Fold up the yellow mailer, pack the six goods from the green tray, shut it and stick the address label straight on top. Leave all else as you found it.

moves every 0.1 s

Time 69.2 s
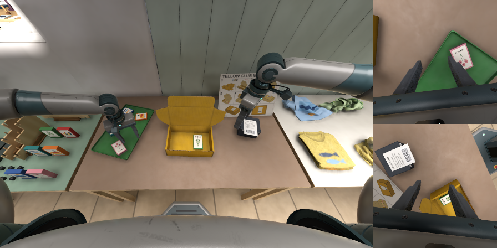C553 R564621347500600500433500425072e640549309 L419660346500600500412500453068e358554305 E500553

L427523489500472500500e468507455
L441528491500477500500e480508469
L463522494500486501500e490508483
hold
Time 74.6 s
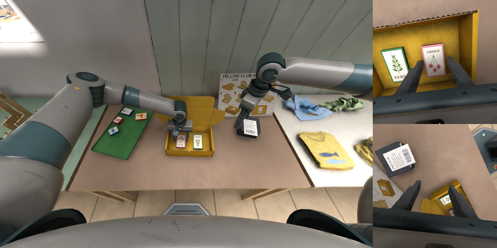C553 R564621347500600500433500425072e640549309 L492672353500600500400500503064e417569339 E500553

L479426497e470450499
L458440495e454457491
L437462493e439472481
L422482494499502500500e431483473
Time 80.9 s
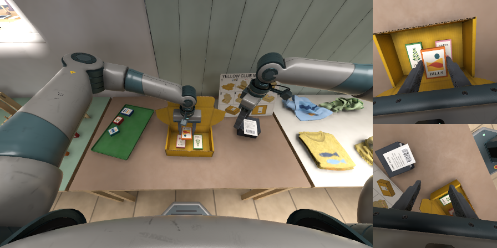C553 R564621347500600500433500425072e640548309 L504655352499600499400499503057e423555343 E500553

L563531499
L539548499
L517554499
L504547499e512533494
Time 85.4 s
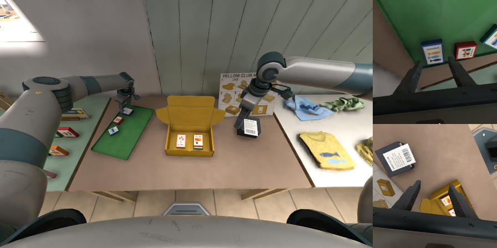C553 R564620347500600500433500425072e640548308 L392666413462591513466499406068e393568331 E500553

hold
L501499499501500500500
hold
hold
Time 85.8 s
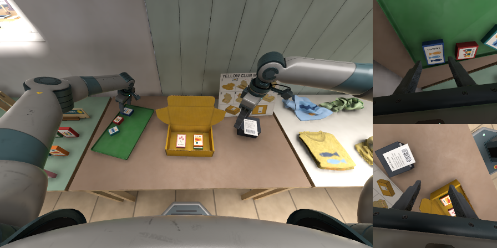C553 R564620347500600500433500425072e640548309 L393666414462591514466500406068e393568331 E500553

L501510499
L500519498
L500526498
L499524498
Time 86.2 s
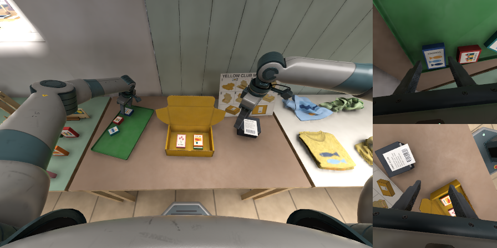C553 R564620347500600500433500425072e640548309 L393671414462591514466500406068e395572331 E500553

L500516499
hold
hold
hold
hold
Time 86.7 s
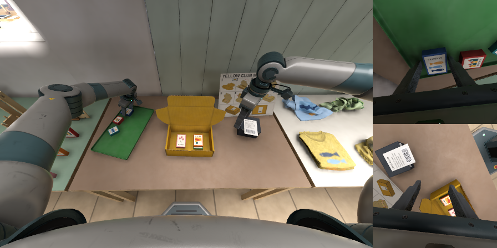C553 R564620347500600500433500425072e640548309 L393676414462591514466500406068e397575331 E500553

hold
hold
L499499498
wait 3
L500499498500500500460
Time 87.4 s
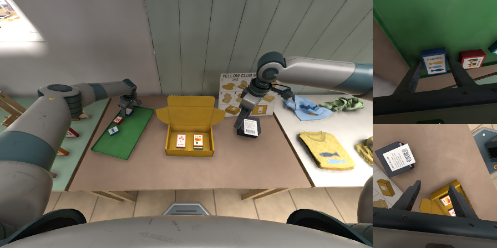C553 R564620347500600500433500425072e640548309 L393676414462591514466500406068e397575331 E500553

L500499498500500500460
L500499499500500500460
L500499499500500500490
L500499499500500500490
L500499498500500500490
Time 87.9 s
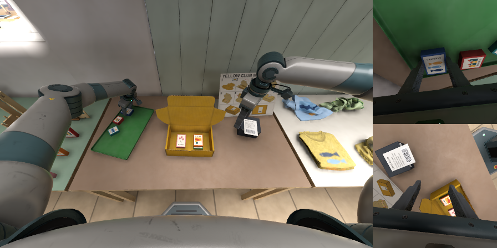C553 R564620347500600500433500425072e640548309 L393676414462591514466500406055e397575331 E500553

L500494498500501500500e502496501
L501473494500502500500e489480500
L503451489500505500500e473464494
L507448476500511500500e459460486
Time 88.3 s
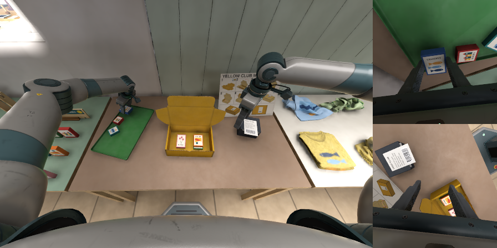C553 R564620347500600500433500425072e640548308 L394667412462591516462500408055e392569330 E500553

L510461462500517500500e453465478
L513474450499523500500e451472472
L517481441499527499500e450477466
L520485433499531499500e450481461
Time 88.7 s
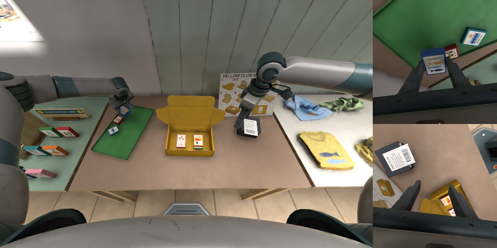C553 R564620347500600500433500425072e640548309 L397658398466591524442500418055e375557321 E500553

L522486428499534499500e452483458
L524487424499535500500
L530487425499535500500
L539487431499534500500
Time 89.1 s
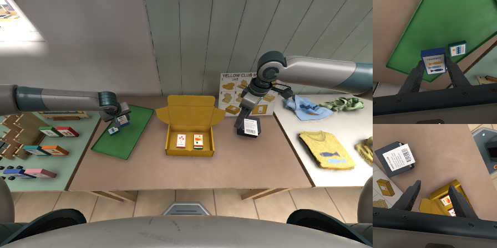C553 R564619347500600500433500425072e640548309 L405653375478591536415500447055e359552306 E500553

L554491444499531500500e495498493
L567494460499527500500e513501515
L578498472499523500500e529502534
L581500479499520500500e540508542
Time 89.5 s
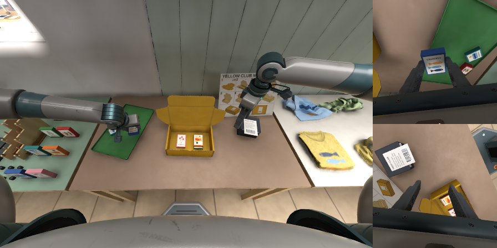C553 R564620347500600500433500425072e640549309 L429652358492591540402499481055e360553308 E500553

L583499482500518500500e547508546
L582499483500517500500e553510546
L582499486500514499500e559511545
L582499490500510499500e565511544
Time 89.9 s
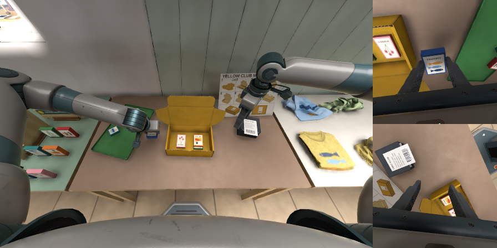C553 R564620347500600500433500425072e640549309 L457652353499591541400499499055e377556323 E500553

L582499495500506499500e573511542
L581502498e576511538
L576512500
L566525500
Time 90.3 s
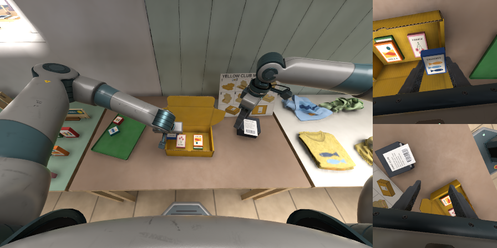C553 R564620347500600500433500425072e640549309 L480653353501591541400499503055e402560336 E500553

L544542500e548538509
L523551499e527541500
L506547498e512534496
L500535498
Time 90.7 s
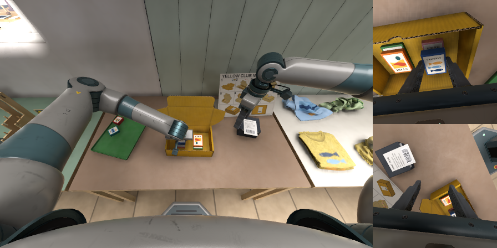C553 R564620347500600500433500425072e640549309 L492670353501591541400500503055e415573338 E500553

L498519499
hold
hold
hold
hold
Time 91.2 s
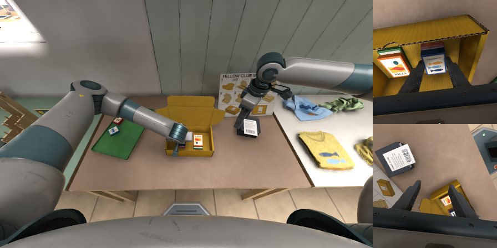C553 R564620347500600500433500425072e640549309 L492673353501591541400500503055e415576338 E500553

L498502499500500500511
hold
hold
L498481500
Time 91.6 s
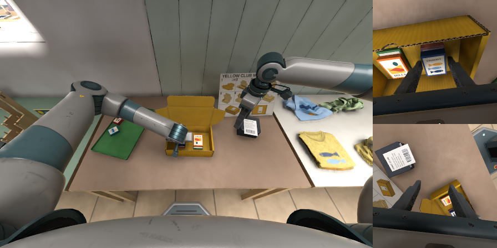C553 R564620347500600500433500425072e640549309 L492673353501591541400500503066e415576338 E500553

L497454499e492469505
L483439498e478456503
L462442496e457455495
L439460494e437465483
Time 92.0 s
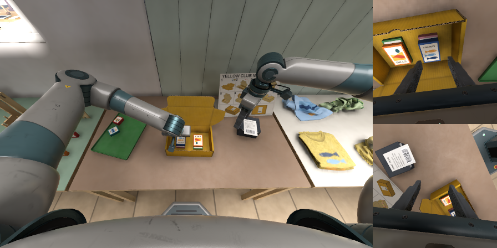C553 R564621347500600500433500425072e639549309 L487658353501591541400500503066e408565338 E500553

L424478493499500500500e424473472
L416492494497502501500e418479462
L414499498495504501500e421478455
L415501503491507502500e425472451
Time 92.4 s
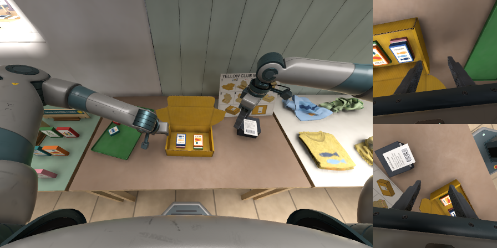C553 R564620347500600500433500425072e640549309 L461652351502592539400500505066e382556327 E500553

L416501509488510503500e436469452
Re499500503 L417501513485512503500e450468456
L417501515484513504500
L417501516483514504500
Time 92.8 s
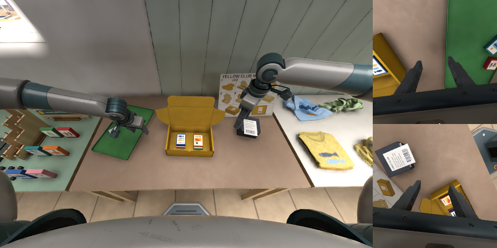C553 R564621347500600500433500425072e640549309 L433654355502597524402498518066e363546311 E500553

Re499501502 L418501517483515504500e474501470
L420503519485519504500e480515477
L422508520487525504500e487519485
L429513522491531503500e497513497
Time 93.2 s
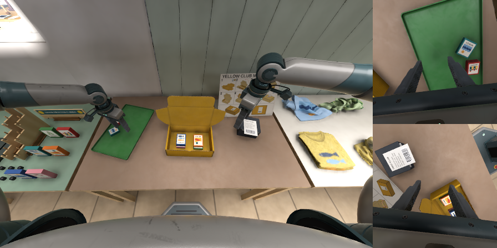C553 R564621347500600500433500425072e640549309 L405655362501600505408499539066e355548301 E500553

L439519524495536502500
L451526523498536502500
L461533521500532502500
L473530514501524502500
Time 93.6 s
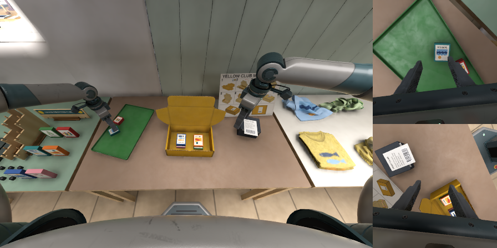C553 R564620347500600500433500425072e640548309 L388662369501600500427501569066e356553303 E500553

L486519508501514501500
hold
hold
hold
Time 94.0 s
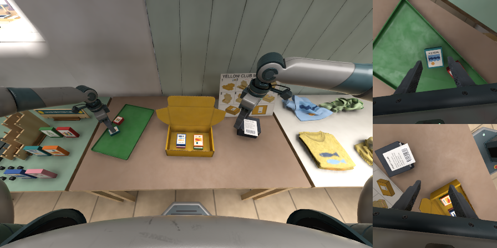C553 R564620347500600500433500425072e640548309 L383668372500600500439500580066e357556304 E500553

hold
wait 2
L501499499
L502499500
hold
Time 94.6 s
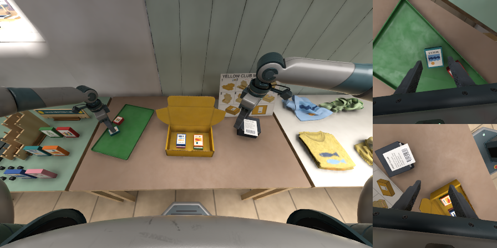C553 R564620347500600500433500425072e640548309 L383668372500600500439500580066e357556304 E500553

hold
hold
L498508497500500500497
L496518496
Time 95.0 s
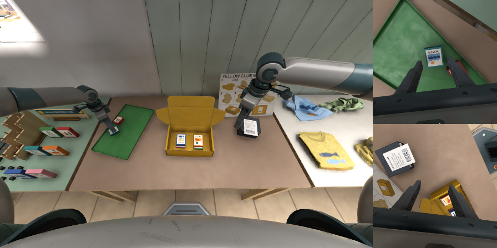C553 R564620347500600500433500425072e640548309 L383668373500600500439500580065e357556304 E500553

L496525496e507513507
L498524497
L500516499
hold
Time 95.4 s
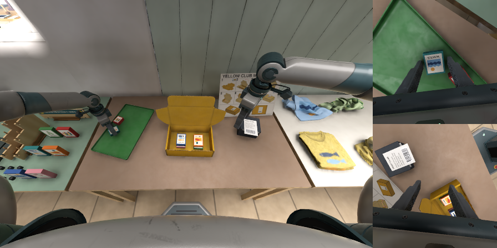C553 R564620347500600500433500425072e640548309 L382677372500600500439500580063e359560305 E500553

hold
hold
L500498498500501500460
L500499499500501500460
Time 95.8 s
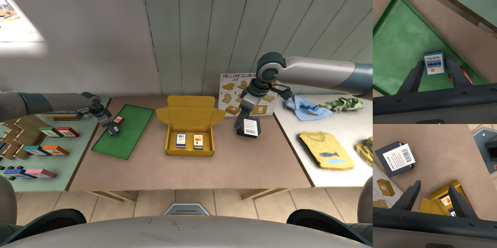C553 R564620347500600500433500425072e640548309 L382677372500600500439500580058e359560306 E500553

L500499499500500500460
L501499499500500500490
L501498499500500500490
L501498499500500500490
L501494499
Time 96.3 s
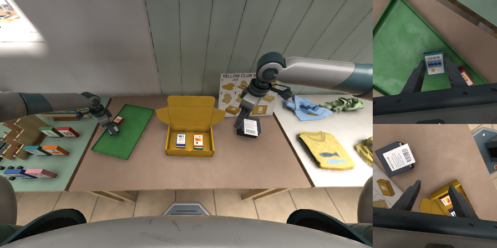C553 R564620347500600500433500425072e640548309 L382677372500600500440500580048e359560306 E500553

L503473498500498500500
L506450495500494500500
L516442490500483500500e489468489
L527450483500473500500
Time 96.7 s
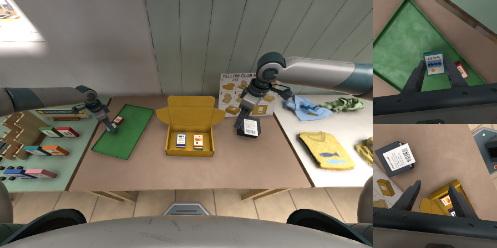C553 R564620347500600500433500425072e640548309 L384665371500600501434500575048e356554302 E500553

L536464479500466500500
L542475478499463500500
L552482478499464500500
L563486478499468499500
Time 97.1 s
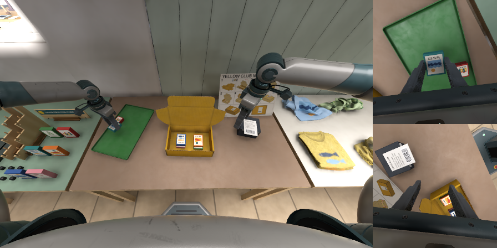C553 R564621347500600500433500425072e640549309 L398655364500600501410499543048e355548301 E500553

L572491480500475500500
L578495482500482499500e531496535
L580498484500487500500e538497541
L580499485500489499500e541499541
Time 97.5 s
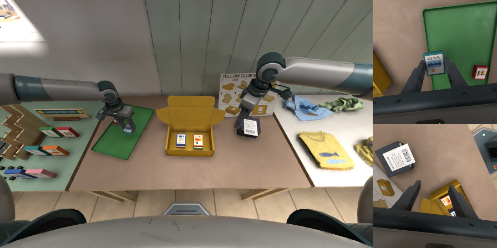C553 R564620347500600500433500425072e640548309 L419653359499600501402499521048e363547311 E500553

L579499485500489499500e546504541
Re498503501 L579499485500490499500e550505541
L579499487500491499500e554507540
L580498489500493499500e560507539
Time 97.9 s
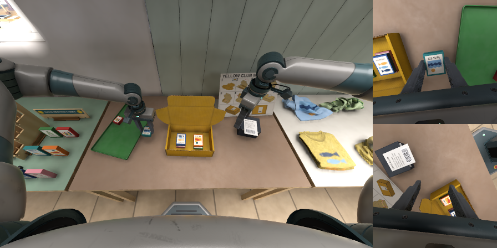C553 R564620347500600500433500425072e640549309 L449653354499600501400499507048e379547325 E500553

L581500492e565508537
L581500496500498499500e569509534
L581499498e571510530
L580499499e571511525
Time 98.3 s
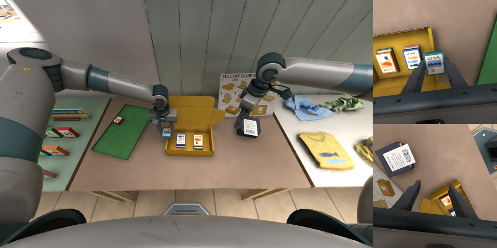C553 R564621347500600500433500425072e640549309 L477653352499600500400499503048e401550337 E500553

L580499498e573509521
L579500498
L578507498
L572515499
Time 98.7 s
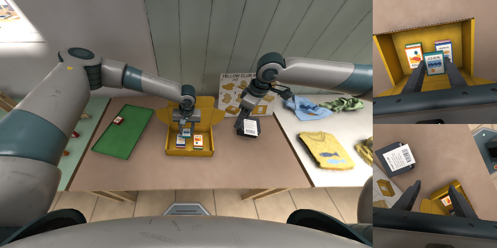C553 R564620347500600500433500425072e640549309 L500653352499600500400499503048e426553343 E500553

L553532499e554530501
L530545499e537534498
L511545499
L501535500
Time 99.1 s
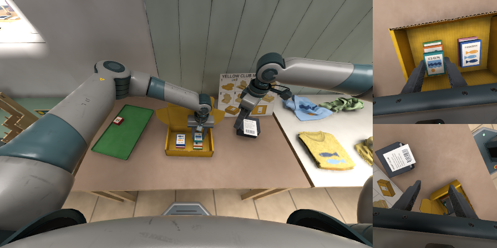C553 R563621347500600500433500425072e639549309 L517665352499600499400499503048e441564343 E500553

L499519500
hold
L499502499
hold
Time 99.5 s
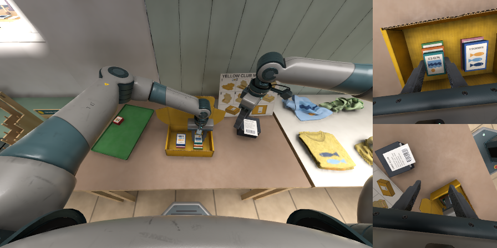C553 R564620347500600500433500425072e640549309 L518671352500600500400500503048e442567343 E500553

hold
hold
L499501499500499500511
hold
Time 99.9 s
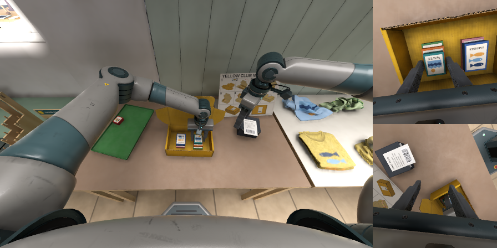C553 R564620347500600500433500425072e640549309 L518672352500600500400500503059e442567343 E500553

hold
hold
L497483499
L495455499
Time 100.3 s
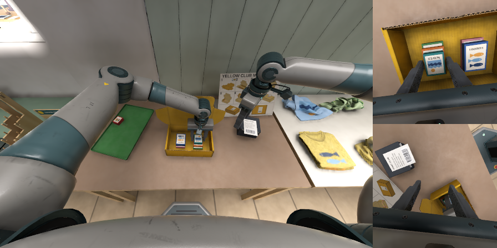C553 R564620347500600500433500425072e639549309 L518669352500600500400500502059e441566343 E500553

L480440499e474460504
L456446497e453460501
L432465496e435468496
L417483496e425480490
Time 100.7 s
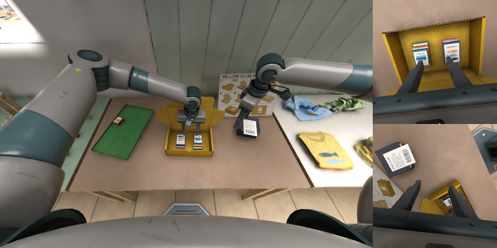C553 R563621347500600500433500425072e639549309 L506654352500600501400500503059e427554343 E500553

L411493496e422487484
L410498496
L410499495
L410500497500498501500
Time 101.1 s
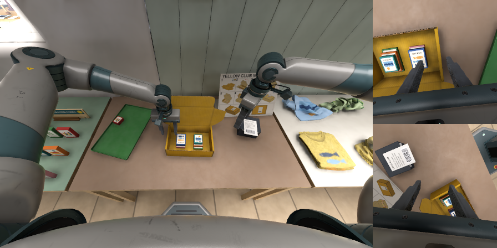C553 R564620347500600500433500425072e640549309 L473652351501600501400501503059e400549336 E500553

L410500500500495501500e429493463
L411501505499490501500
L412501510499485501500
L412502514500482500500
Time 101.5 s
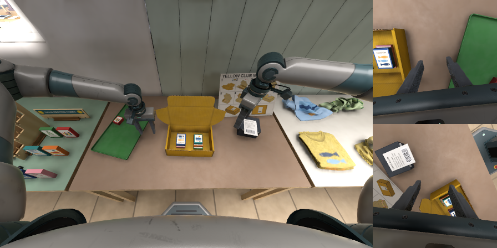C553 R564620347500600500433500425072e640549309 L443652353500600500400500490059e376547323 E500553

L412502515500480500500e451500457
L412502516500479501500e457500459
L414502520500477501500e468501465
L417505526500473501500e477504474
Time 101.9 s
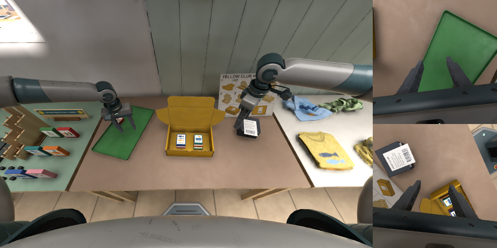C553 R564621347500600500433500425072e640549309 L414654360500600500406500465059e360548308 E500553

L426508537500468501500e490506489
L440511548501464501500
L453513555501461501500
L462515559501460501500
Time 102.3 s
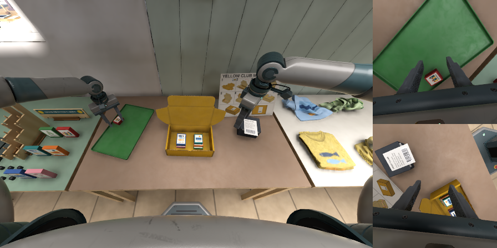C553 R564620347500600500433500425072e640549309 L393657376500600499429500430059e359550306 E500553

L469520557501462501500
L475527551501466501500
L482527537501475501500e533527527
L491518521502485501500e522517518
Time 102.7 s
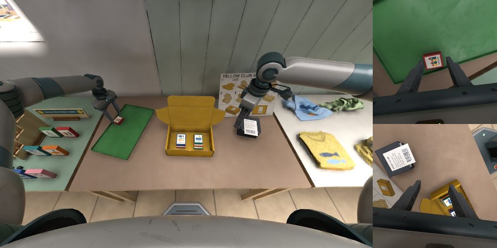C553 R564620347500600500433500425072e640549309 L384666391500600499459499409059e369559316 E500553

Le511507509
hold
L501498500501500500500
hold
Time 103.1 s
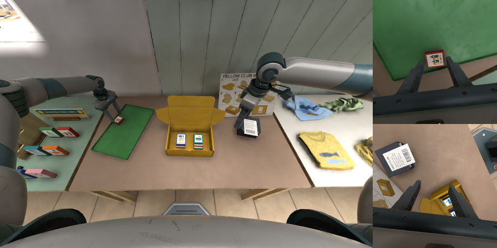C553 R564620347500600500433500425072e640549309 L384667393500600500462500408059e371560318 E500553

L501499500
L501501499500500500508
L501509499500501500500
L500518499
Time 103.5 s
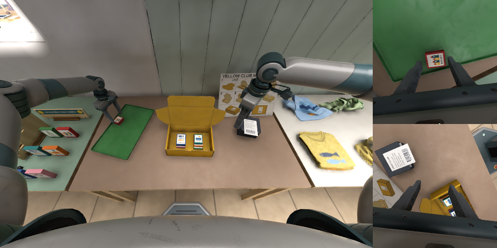C553 R564620347500600500433500425072e640549309 L384669393500600500461500408067e371561318 E500553

L500524499
L500524499
L501516499
hold
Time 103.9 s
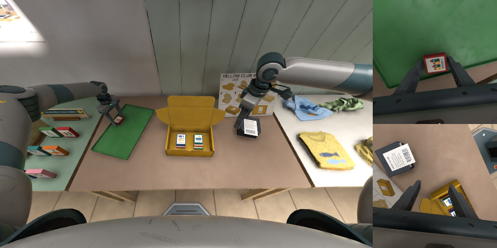C553 R564620347500600500433500425072e640549309 L384677393500600500461500408067e374567319 E500553

hold
hold
hold
hold
L500499499500500500460
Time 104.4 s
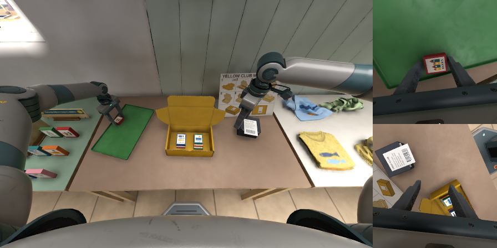C553 R564620347500600500433500425072e640549309 L384677393500600500461500408067e374567319 E500553

L500499499500500500460
L500499499500500500460
L500499499500500500490
L500499499500500500490
L500499499500500500490
L502484496500502500500
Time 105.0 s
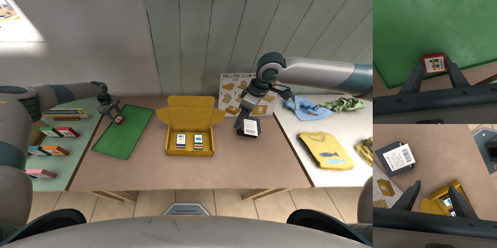C553 R564620347500600500433500425072e640549309 L384677393500600500461500408053e374567319 E500553

L504458492500505500500e486472493
L510443481501513500500e475458485
L517447466500525500500
L524462452499534500500
